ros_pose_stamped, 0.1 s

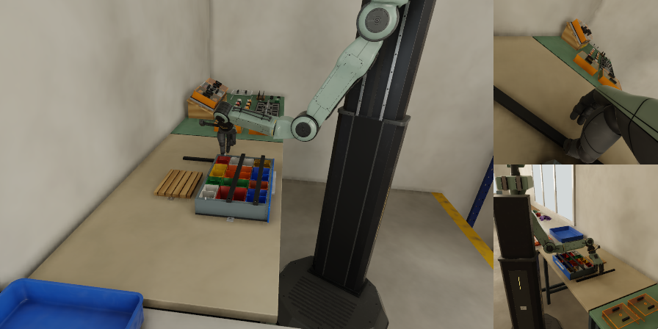R 110 -579 51, 0 1 -100, -87 -50 0, 41, tips 19 26 148, 31 86 150, 8 86 150, -13 48 80. Base. Camera 1176 304 653, -74 -52 -43, -59 81 4
pose: {position: {x: 0.1099, y: -0.5793, z: 0.0514}, orientation: {x: -0.865, y: 0.502, z: 0.003, w: 0.002}}
gripper: {position: 0.0408}
thumb: {thumb_x: 0.0192, thumb_y: 0.0262, thumb_z: 0.1485}
index: {index_x: 0.0308, index_y: 0.0859, index_z: 0.1502}
middle: {middle_x: 0.0079, middle_y: 0.0863, middle_z: 0.1500}
ring: {ring_x: -0.0133, ring_y: 0.0482, ring_z: 0.0797}
base: {forward: 0.0000, left: 0.0000, turn_left: 0.000}

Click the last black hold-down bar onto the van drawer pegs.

pose: {position: {x: 0.1097, y: -0.5785, z: 0.0342}, orientation: {x: -0.865, y: 0.502, z: 0.002, w: 0.001}}
gripper: {position: 0.0492}
thumb: {thumb_x: 0.0192, thumb_y: 0.0217, thumb_z: 0.1484}
index: {index_x: 0.0307, index_y: 0.0899, index_z: 0.1501}
middle: {middle_x: 0.0079, middle_y: 0.0907, middle_z: 0.1500}
ring: {ring_x: -0.0133, ring_y: 0.0482, ring_z: 0.0789}
